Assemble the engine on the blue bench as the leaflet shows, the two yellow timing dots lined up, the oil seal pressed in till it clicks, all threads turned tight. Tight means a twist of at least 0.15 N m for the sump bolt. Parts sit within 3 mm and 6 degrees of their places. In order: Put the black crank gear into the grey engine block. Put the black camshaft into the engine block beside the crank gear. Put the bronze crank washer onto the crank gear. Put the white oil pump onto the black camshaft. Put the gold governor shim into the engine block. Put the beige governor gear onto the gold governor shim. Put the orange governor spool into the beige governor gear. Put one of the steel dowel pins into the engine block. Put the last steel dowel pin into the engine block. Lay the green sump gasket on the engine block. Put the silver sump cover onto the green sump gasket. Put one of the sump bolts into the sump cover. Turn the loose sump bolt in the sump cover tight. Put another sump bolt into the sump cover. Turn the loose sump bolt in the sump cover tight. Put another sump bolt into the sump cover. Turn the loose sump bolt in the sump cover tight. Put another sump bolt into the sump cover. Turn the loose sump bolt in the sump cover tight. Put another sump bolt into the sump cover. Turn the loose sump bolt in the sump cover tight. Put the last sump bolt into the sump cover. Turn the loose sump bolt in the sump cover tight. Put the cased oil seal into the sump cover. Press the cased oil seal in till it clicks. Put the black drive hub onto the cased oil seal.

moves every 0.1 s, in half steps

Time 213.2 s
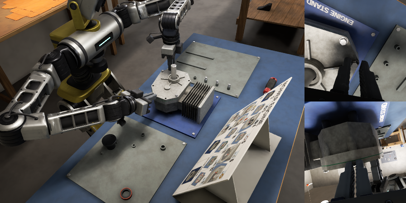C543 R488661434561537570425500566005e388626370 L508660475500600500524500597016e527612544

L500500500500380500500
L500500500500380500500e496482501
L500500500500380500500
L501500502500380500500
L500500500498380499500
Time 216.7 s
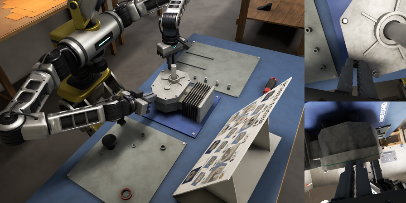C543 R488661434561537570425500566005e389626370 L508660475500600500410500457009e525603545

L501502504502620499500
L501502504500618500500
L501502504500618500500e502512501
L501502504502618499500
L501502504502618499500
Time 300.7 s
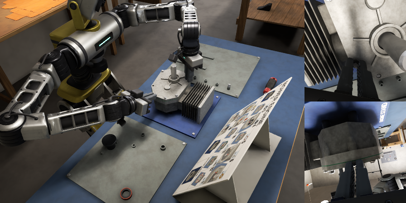C543 R488661434561537570425500566005e388626370 L524660453500600500469500595009e526618524

L502502501500618500500
L502502501500616500500
L502502501500602500500
L502500501500584500500
L502500501500568500500e500496500
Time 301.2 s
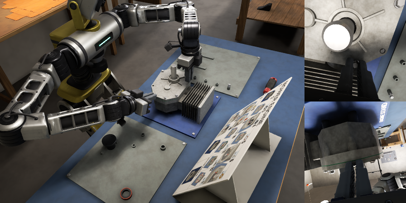C543 R488661434561537569425500566005e388626370 L524660453499600500561501579009e526619524

L502500501499556498500
L502500501499548498500
L502500501500542500500
L502500501500536500500
L502500501500534500500
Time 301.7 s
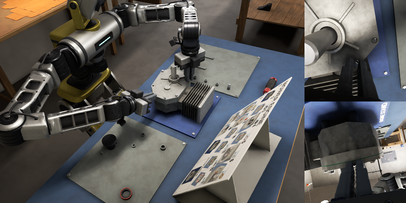C543 R488661434561537570425500566005e389626370 L524660453499600499588501547009e527619524

L502500501499532498500
L502500501499530498500
L502500501500530500500
L501500502502528499500
L501500502502518499500
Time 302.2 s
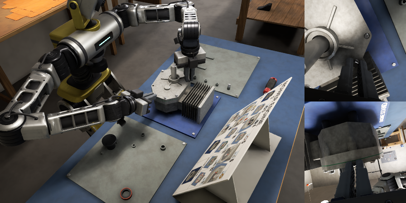C543 R488661434561537570425500566005e389626370 L524660453500600499598500522009e526619524

hold
hold
L502500501500500500515
hold
hold
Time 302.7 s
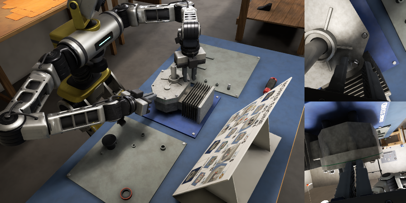C543 R488661434561537570425500566005e389626370 L524660453500600500598500519024e526619524

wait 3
L500498500
L502484501500496500500
L509470504500486500500
L522474506498460501500
L538488511500432500500
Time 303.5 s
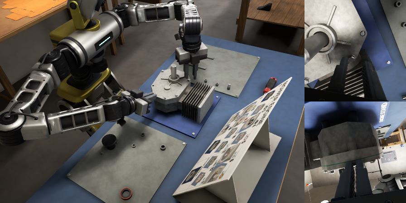C543 R488661434561537570425500566005e389626370 L526655454500600499595500533024e526617525

L549506514500416500500
L552518515500410500500
L554526515500406500500
L554528515500406500500
L554528515500406500500
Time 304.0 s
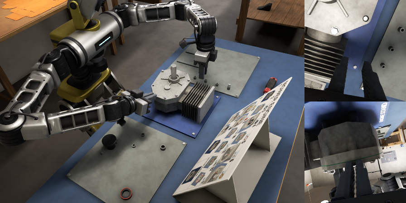C543 R488661434561537570425500566005e389626370 L540660458500600500538500592024e527619527

L554526515500406500500
L551526513500406500500
L551526513500406500500
L554526515500406500500
L554526515500408500500
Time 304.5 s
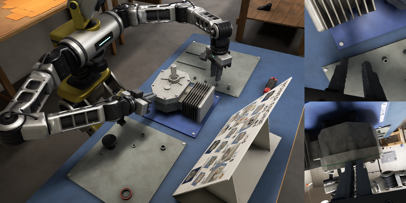C543 R488661434561537569425500566005e389626370 L554667462499600500452500588024e527622528

L553526513499408498500
L551526513499408498500
L547526514500412500500
L545522513500422500500
L536516509499440498500
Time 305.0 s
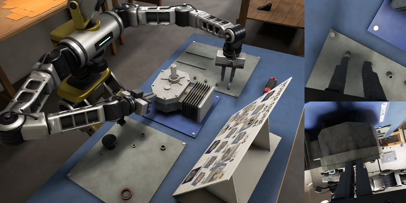C543 R488661434561537569425500566005e389626370 L568673465499600500403499525024e527624524

L522512506499460498500
L511506503500480500500
hold
hold
hold
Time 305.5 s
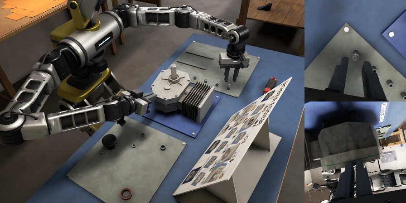C543 R488661434561537570425500566005e389626370 L571675466500600500400500506024e526625523

hold
L500514500
L499526498
L499530498
L500522500
hold
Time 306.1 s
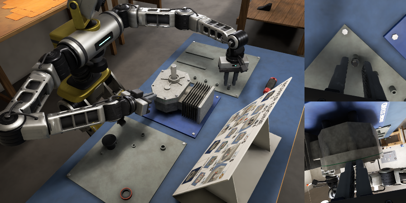C543 R488661434561537570425500566005e389626370 L570680466500600500400500506024e526627523

hold
L502500499
hold
hold
L500500500500498500476
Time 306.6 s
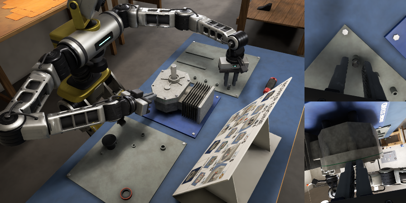C543 R488661434561537570425500566005e389626370 L571680466500600500400500506024e526628523

hold
hold
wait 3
L500498500
L500482500
L500458500
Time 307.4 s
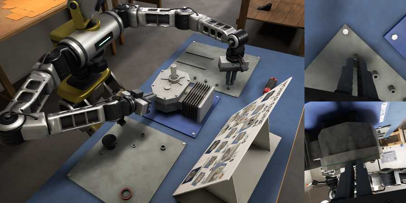C543 R488661434561537570425500566005e388626370 L571678465500600500400500505009e526627523

L498430501500498500500
L491410498500494500500
L471406491500478500500
L450414482500458500500
L429434475500440500500
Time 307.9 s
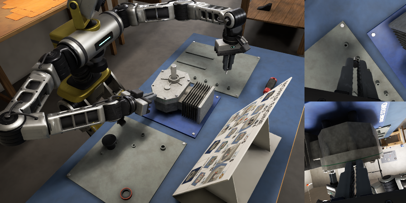C543 R488661434561537570425500566005e389626370 L562655463501600499402501482009e526616523

L413454469501428502500e497474505
L402470468501420502500
L400482467501416502500
L398490465499416502500e494478493
L397494463499416502500e490470486
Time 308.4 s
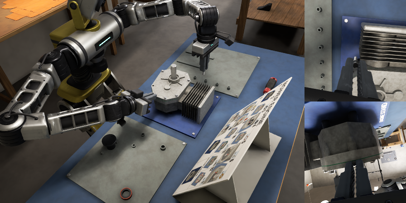C543 R488661434561537570425500566005e388626370 L536648453500600499440500420009e525611523

L398496465501414502500
L396498468501414502500
L394496476500414500500
L395496487500414500500
L396496497499418502500
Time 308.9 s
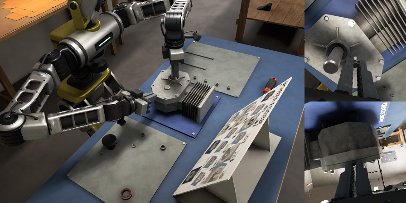C543 R488661434561537570425500566005e389626370 L507647447501600500515500401009e521605517

L398498506499422502500
L410504512501430502500
L425514512501440502500
L452526507501460502500
L476530502501480502500
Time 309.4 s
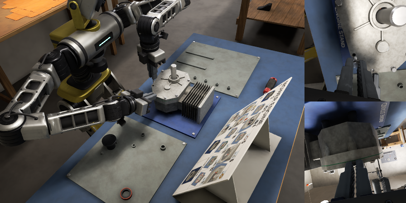C543 R488661434561537570425500566005e389626370 L487651449500600500562500422009e519600514

L492520500
L498508501500498500500
hold
hold
L502508501
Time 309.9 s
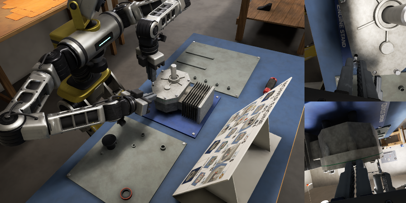C543 R488661434561537570425500566005e388626370 L487653449500600500564500423009e519601513

L504516501498500501500
L504522501
L502524499
L500520500
L502516499
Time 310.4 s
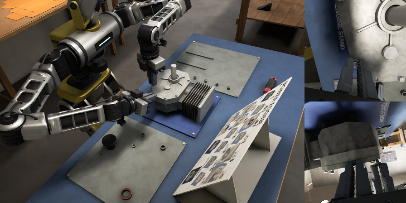C543 R488661434561537569425500566005e388626370 L487658449500600499564500423009e520604514

L502510499
hold
L502500499499500498500
hold
L502502499499508498500
L502502499500548500500
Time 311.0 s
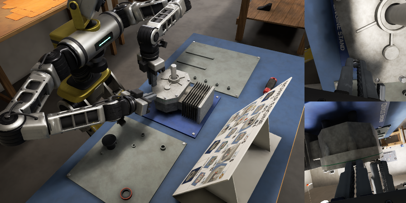C543 R488661434561537569425500566005e388626370 L487659449500600500558500419009e520605513

L502500499500592500500
L502500499499614498500
L502500499499618498500
L502500499500618500500
L502500499500620500500
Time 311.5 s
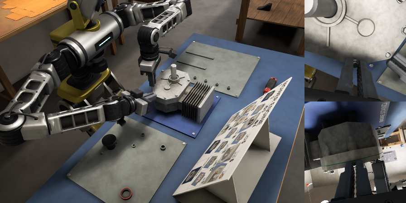C543 R488661434561537569425500566005e388626370 L487659449500600500458500409009e521609512

L502500499499618498500
L502500499498618499500
L502500499500618500500
L502500499500618500500
L502500499500618500500
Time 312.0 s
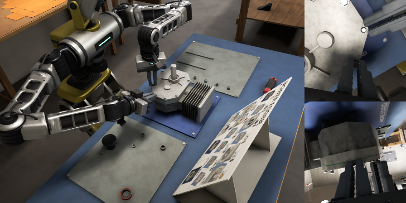C543 R488661434561537569425500566005e388626370 L487659449500600500400500497009e522614512

L502500499499618498500
L502500499498618499500
L502500499500618500500
L502500499500618500500
L502500499500618500500
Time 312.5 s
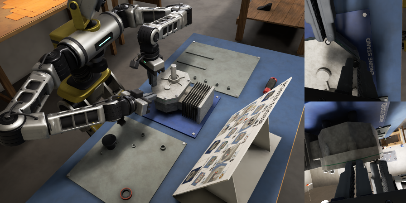C543 R488661434561537569425500566005e388626370 L487659449500600499453500588009e522618511

L502500499500618500500e498486501
L502500499499618498500e499478504
L502500499499618498500
L502500499500618500500
L502500499500618500500
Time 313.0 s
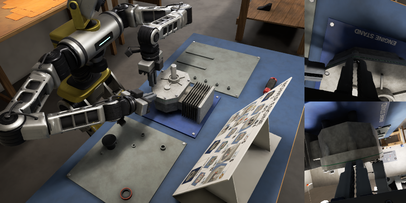C543 R488661434561537569425500566005e389626370 L487659449500600499558501582009e522617511

L502500499499618498500e500500500
L502500499499616498500e499482502
L502500499499616498500
L502500499499618498500
L502500499499610498500
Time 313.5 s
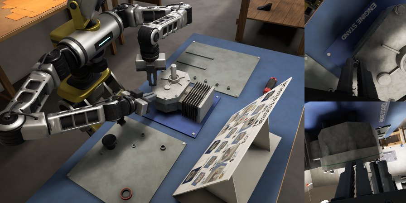C543 R488661434561537569425500566005e389626370 L487659449500600499599500486009e522617511

L502500499499570498500
hold
L502500499500504500500
hold
hold
L502500501500498500510
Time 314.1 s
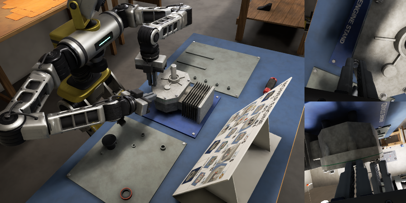C543 R488661434561537569425500566005e389626370 L487659449500600499594500466009e522618511

L502500501500498500507
hold
L500500500
L500500500500494500500
L500500500500468500500
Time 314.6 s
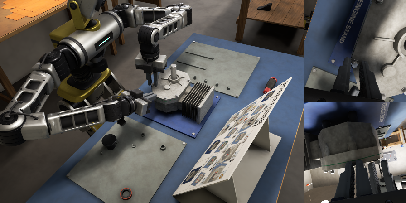C543 R488661434561537570425500566005e389626370 L487659449500600499595500468016e522618511

L500500500500436500500
L500500500500408500500
L501500502500390500500e499482504
L501500502500382500500
L501498502498380501500
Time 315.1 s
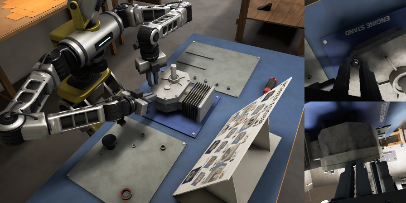C543 R488661434561537570425500566005e388626370 L487659449501600500586500551016e522615511

L502498499498380501500
L502500499501380502500
L500500500501380502500
L500500500498380501500
L501500502498380501500e498478507
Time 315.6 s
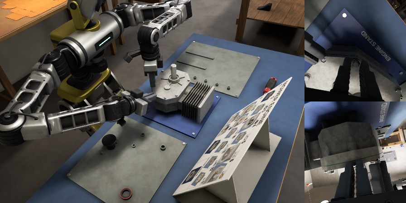C543 R488661434561537570425500566005e389626370 L487659449500600499491501600016e521611512

L501500502501380502500
L500498500501380502500
L500500500500380500500
L500500500500380500500
L500500500498380501500
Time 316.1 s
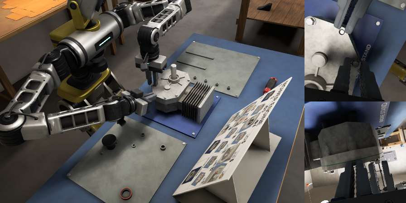C543 R488661434561537570425500566005e389626370 L487659449500600500406500535016e520606513

L502498499498380501500e493472506
L502500501500380500500
L501500502500380500500
L500500500501380502500
L500498500501380502500
